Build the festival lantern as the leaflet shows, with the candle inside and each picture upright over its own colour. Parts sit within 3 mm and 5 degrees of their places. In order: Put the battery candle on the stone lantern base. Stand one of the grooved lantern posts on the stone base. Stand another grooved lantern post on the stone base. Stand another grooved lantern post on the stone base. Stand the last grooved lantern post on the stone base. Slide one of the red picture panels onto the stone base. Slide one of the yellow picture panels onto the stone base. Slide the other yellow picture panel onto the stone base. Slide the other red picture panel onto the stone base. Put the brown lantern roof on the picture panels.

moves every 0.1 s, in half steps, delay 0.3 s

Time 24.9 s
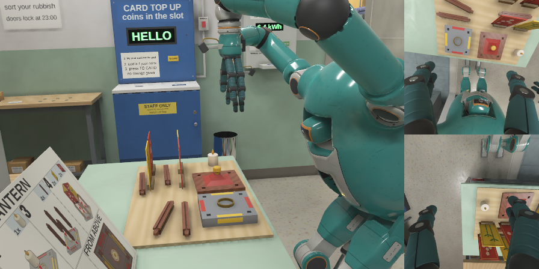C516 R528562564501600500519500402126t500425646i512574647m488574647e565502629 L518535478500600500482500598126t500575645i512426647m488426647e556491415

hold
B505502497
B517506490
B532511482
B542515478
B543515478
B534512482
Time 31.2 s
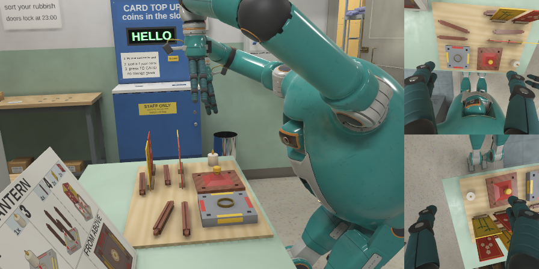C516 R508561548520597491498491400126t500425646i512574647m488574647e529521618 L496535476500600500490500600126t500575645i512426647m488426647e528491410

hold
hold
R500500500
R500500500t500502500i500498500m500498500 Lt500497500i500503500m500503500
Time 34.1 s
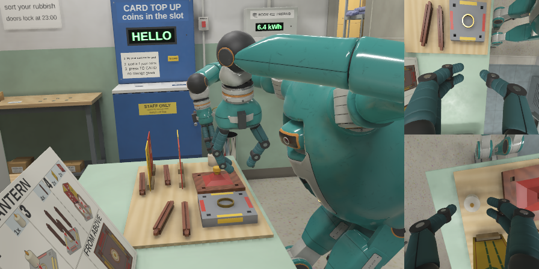C516 R508596546521598500500500400056t500463645i512536646m488536646e522534615 L518563417504597524600494507032t500525645i512476646m488476646e577516362

R499532502t500502500i500498500m500498500
R500528500t500511500i500489500m500489500
R500524500t500512500i500488500m500488500
R500516500t500512500i500488500m500488500
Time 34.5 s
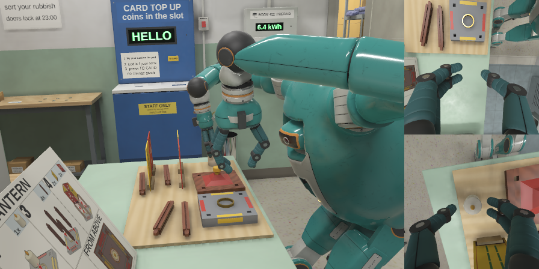C516 R508601546521598500501500400056t500463645i512536646m488536646e522536616 L518563417504597524600494507034t500526646i512475646m488475646e577516362

Rt500502500i500499500m500499500
Rt500505498i500497499m500497499
Rt500510497i500494498m500493498
Rt500513496i500490498m500490498
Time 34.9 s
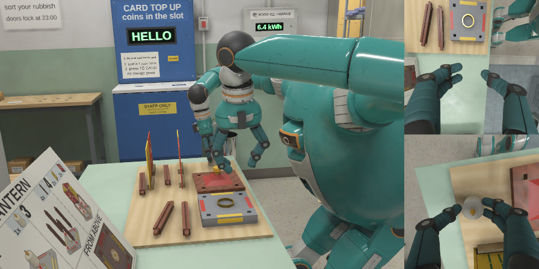C516 R508606546521598500501500400032t500475646i512524646m488524646e522538615 L518563417504597524600494507034t500526646i512475646m488475646e577516362

hold
Ri500490498m500490498
R500480500
R501454498t500512496
R502444465e478478477
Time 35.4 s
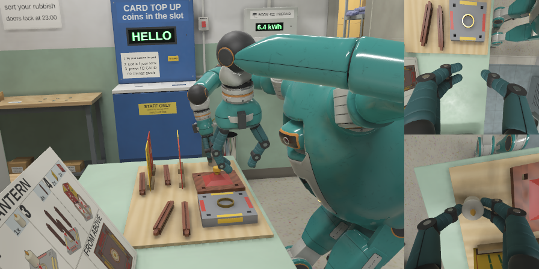C516 R508606546521598500500500400030t500477645i512524646m488524646e522538616 L518563417504597524600494507034t500526646i512475646m488475646e577516362

R505448424
R507460391
R508470371498500499500
R510480363e424506376
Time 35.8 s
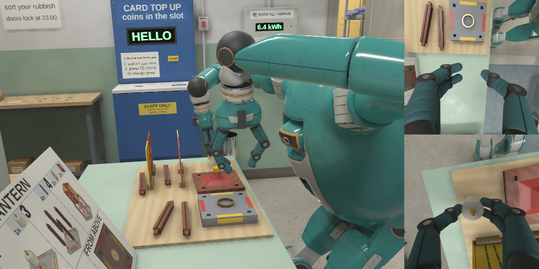C516 R508596541520598500500499400030t500477645i512523646m488524646e517535610 L518563417504597524600494507034t500526646i512475646m488475646e577516362

R510490363e437504369
R510494359e450506366
R509498361e465504363
R510504363e478504363
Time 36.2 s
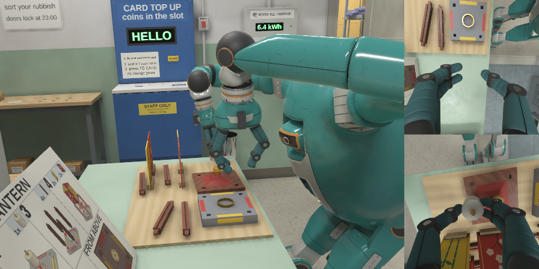C516 R510591513521598500501499400030t500477645i512523646m488524646e500537584 L518563417504597524600494507034t500526646i512475646m488475646e577516362

R510510363498498499500e491508365
R508518371e503510376
R508524385
R506524409
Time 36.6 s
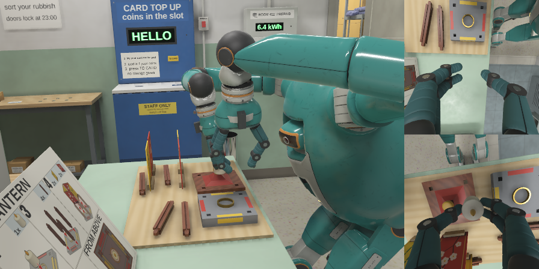C516 R512591483521598500501500400030t500477645i512523646m488524646e495538553 L518563417505597524600494507034t500526646i512475646m488475646e577516362

R503518437
R499510466 L500500500
hold
hold
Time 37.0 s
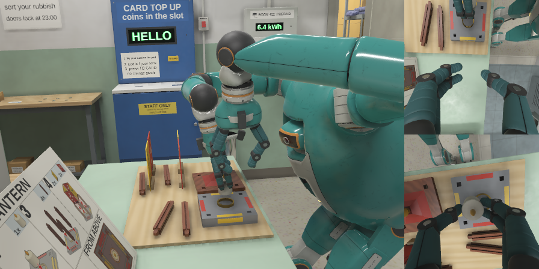C516 R514595460522598500502500400030t500477645i512523646m488524646e498540533 L518563417504597524600494507034t500526646i512475646m488475646e577516362

hold
R500500500
hold
hold
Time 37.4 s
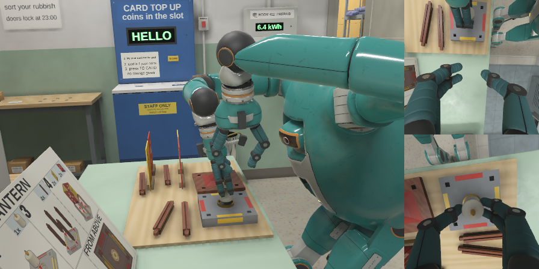C516 R513596457521598499501499400030t500477645i512523646m488524646e498541532 L518563417504597524600494507034t500526646i512475646m488475646e577516362

R500508500498502504500
R500516500497502505500
R499518502
R498516499
R498510499
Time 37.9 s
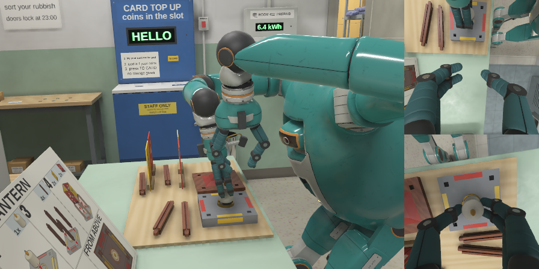C516 R513598457519598498501498400030t500477645i512523646m488524646e498541533 L518563417504597524600494507034t500526646i512475646m488475646e577516362

hold
hold
hold
hold
Rt500506499i500495499m500495499
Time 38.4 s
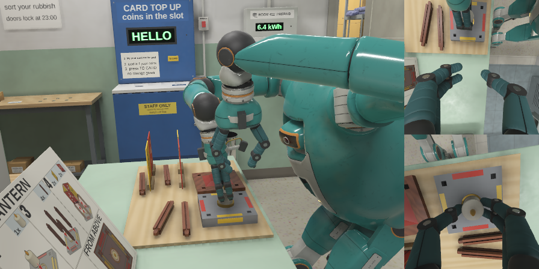C516 R513600457519598498501497400032t500475645i512524646m488524647e498542533 L518563417504597524600494507034t500526646i512475646m488475646e577516362

Rt500499500i500499500m500499500
Rt500499500i500502500m500502500
Rt500498500i500503500m500503500
Rt500497500i500504500m500504500
Rt500492500i500508500m500508500
Rt500492500
Ri500506500
Rt500497500i500503500
Rm500501500
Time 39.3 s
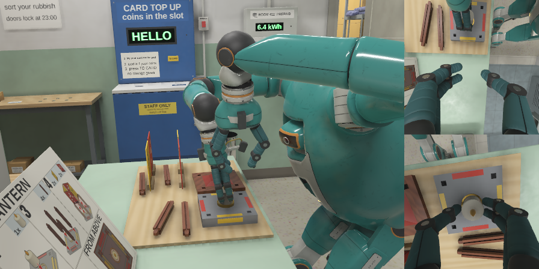C516 R513600457519598498501498400043t500469645i512530647m488530647e498543533 L518563417504597524600494507034t500526646i512475646m488475646e577516362

hold
hold
R500478500t500491500i500508500m500509500 L485518508
R501454503t500483500i500517500m500517500 L469540518
R500434513t500477500i500524500m500524500 L448562527
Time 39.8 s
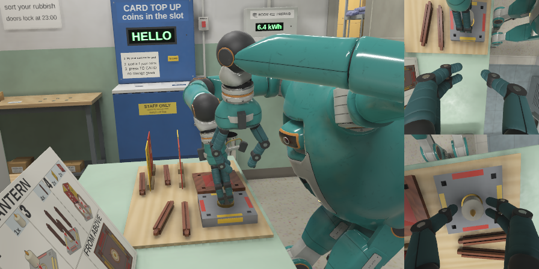C516 R513600457519598498501498400051t500465645i512534647m488533647e498543533 L518563417504597524600494507034t500526646i512475646m488475646e577516362

R498426530498500499500t500473500i500525500m500525500e492454532 L435578534501500503500
R495426563490500502500t500479500i500520500m500520500 L426590539e418526519
R495432594478496504500t500487500i500515499m500516499 L423594541e412528527
R493438609461494507500t500493499i500509499 L425588540
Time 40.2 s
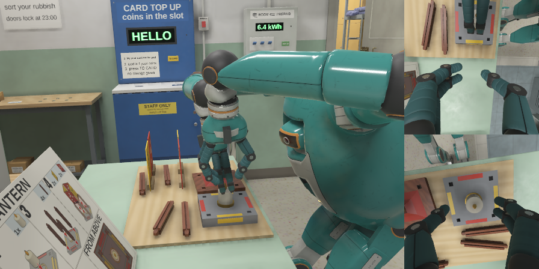C516 R513587460519598497501497400099t500441646i512557647m488557647e497535536 L508576423504597524600494507034t500526646i512475646m488475646e565519363

R494440612446492508500t500495500 L433582538
R495444605444492512500t500498500 L450562528
R496452590452494511500 L466542518
R497464566464496509500 L482522509
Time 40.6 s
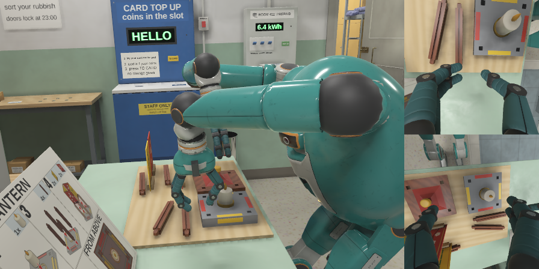C516 R512573482514594470505469405126t500426645i512573646m488573646e497534571 L492595431504597524600494507034t500526646i512475646m488475646e546527370

R498476544478496504500
R498488521488498501500
hold
R500502500500500500500
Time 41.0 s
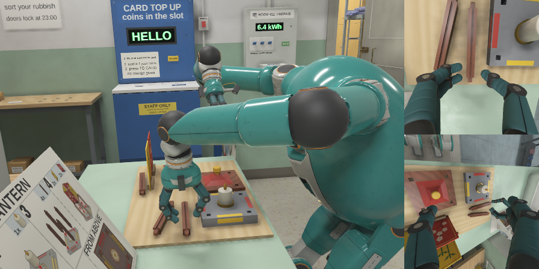C516 R511564496509583445511445418126t500426646i512573646m488573646e508538599 L487601434504597524600494507034t500526646i512475646m488475646e541530372

hold
hold
hold
L500514500
L498530499t500496500i500504500m500504500
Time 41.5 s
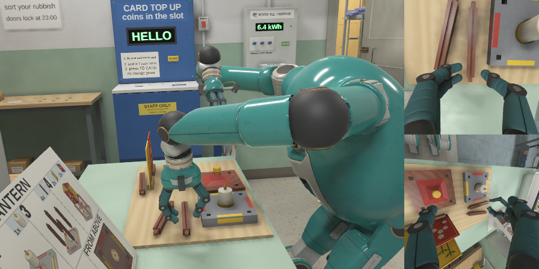C516 R511564497509582444511443419126t500426646i512573646m488573646e509538601 L487601434503597524600495507034t500526646i512475646m488475646e542530372

L498534499t500488500i500511500m500511500
L499528502t500488500i500511500m500511500
L500518500t500492500
L500506500t500492497i500506498m500506498
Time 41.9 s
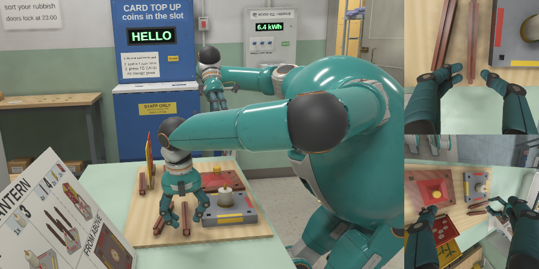C516 R511564497509582444511443418126t500426646i512573646m488573646e509538601 L487606434504597524600494507026t500522646i512479647m488479647e541532373

Lt500480490i500515494m500515494
Lt500470482i500523489m500523489
Lt500470481i500524488m500524488
Lt500470481i500526487m500526487
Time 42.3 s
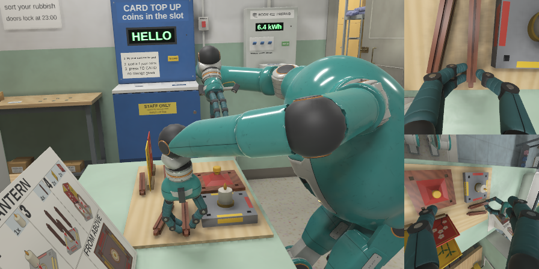C516 R511564497509582444511443418126t500426646i512573646m488573646e509538601 L487608434503597524600495507013t500515645i512485646m488485646e541534373

L500496500t500470482
L500476500t500471483m500527487
L500454500501496498500i500527487
L503450504507482495500
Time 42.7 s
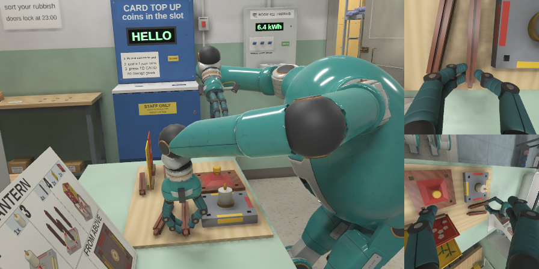C516 R511564497509582444511443418126t500426646i512573646m488573646e509538601 L487608434504597524600495507011t500513644i512485646m488484646e541533373

L510458507512464490500i500521490m500529485
L527458523516448481500e525476486
L544456541519440476500
L553456550523438473500
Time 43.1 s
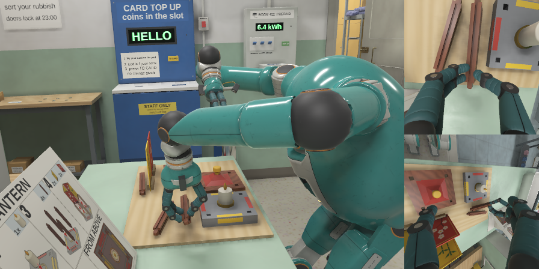C516 R511564497509582444511443418126t500426646i512573646m488573646e509538601 L488598435503596529597490521009t500512643i512488645m488484647e544530371

L555458551523438473500
L555456551522438471500
L556456553522440466500
L558456554523442464500
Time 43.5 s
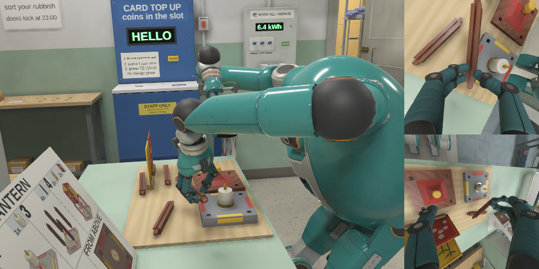C516 R511564497509582444511443418126t500426646i512573646m488573646e509538601 L499589445504589545574467558009t500511643i512488646m488484647e551526368

L557456552522444462500t500473485i500522489m500530484
L555456551524446458500
L551460549525448456500
L546464542524450454500e527486496
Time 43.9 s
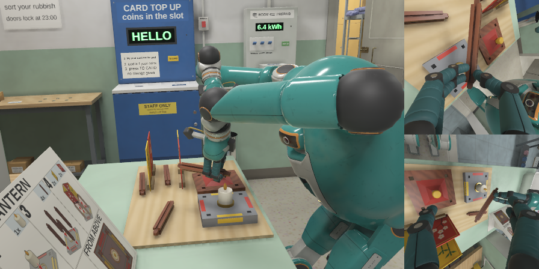C516 R511564497509582444511443419126t500426646i512573646m488573646e509538601 L512578457502580561531442575009t500511643i512488646m488484647e558522365

L539470534523454451500e525488495
L529478526522456448500
L519488516522460444500
L508496506523466442500t500474486i500521489
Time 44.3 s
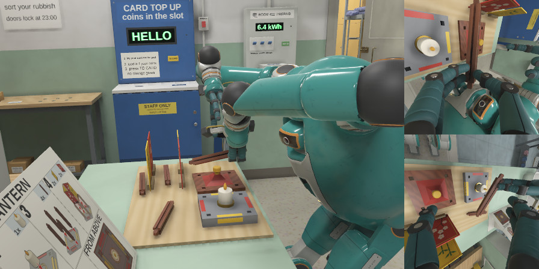C516 R511564497509582444511443418126t500426646i512573646m488573646e509538601 L522570466502567574481428566008t500511643i512488646m488484647e564520363

L502500501523468442500
L500504500521468441500
L498504499521468441500
L501502498523468442500
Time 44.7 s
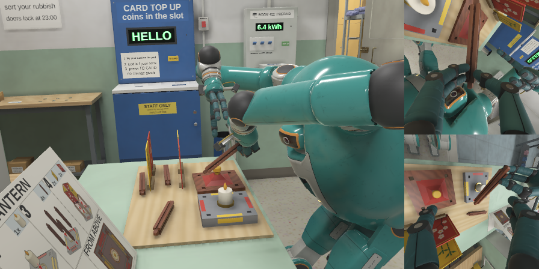C516 R511564497509582444511443418126t500426646i512573646m488573646e509538601 L525568469506552585435437543009t500512644i512488646m488484647e567521362

L501502498523468442500t500475486
L501502498519470445500
L503502499519472449500
L502502501516478461500t500476487i500520490m500529484
